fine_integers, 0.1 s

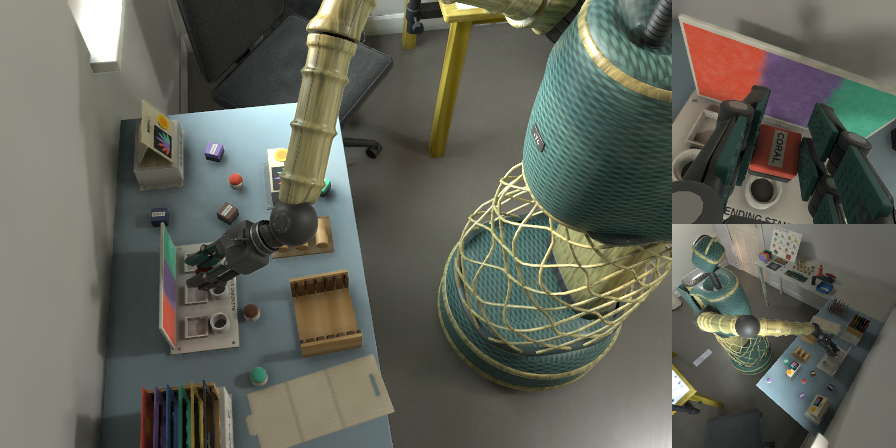R 921 153 114, 81 -2 -58, -2 -100 0, 34. Camera 763 769 1240, -9 -51 -85, -98 18 -1
92091,15342,11393,27829,-240,14348,3372

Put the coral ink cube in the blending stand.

94215,19517,10076,27783,-672,14338,2801
